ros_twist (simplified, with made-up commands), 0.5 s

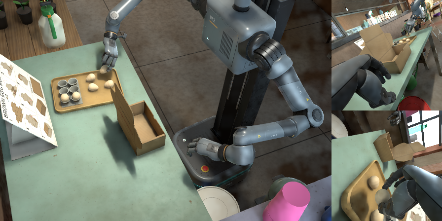R 530 -342 858, 57 12 -81, 10 97 21, 17, tips 16 23 123, 26 69 125, 6 44 65, -13 41 58. L 407 315 891, 6 -38 -92, -62 71 -33, 31, tips 17 -23 124, 26 -71 125, 6 -70 124, -15 -71 121. Base. Camera 962 914 2080, -35 -54 -76, -87 49 4

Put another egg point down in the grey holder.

right_twist: {linear: {x: 0.059, y: 0.003, z: 0.048}, angular: {x: 0.33, y: 0.35, z: -0.54}}
right_gripper: {position: 0.002}
right_thumb: {thumb_x: 0.000, thumb_y: 0.000, thumb_z: 0.000}
right_index: {index_x: 0.000, index_y: 0.000, index_z: 0.000}
right_middle: {middle_x: 0.000, middle_y: 0.001, middle_z: -0.002}
right_ring: {ring_x: 0.000, ring_y: 0.002, ring_z: -0.002}
left_twist: {linear: {x: 0.000, y: 0.000, z: 0.000}, angular: {x: 0.00, y: 0.00, z: 0.00}}
left_gripper: {position: 0.031}
left_thumb: {thumb_x: 0.000, thumb_y: 0.000, thumb_z: 0.000}
left_index: {index_x: 0.000, index_y: 0.000, index_z: 0.000}
left_middle: {middle_x: 0.000, middle_y: 0.000, middle_z: 0.000}
left_ring: {ring_x: 0.000, ring_y: 0.000, ring_z: 0.000}
cmd_vel: {linear: {x: 0.000, y: 0.000}, angular: {z: 0.000}}
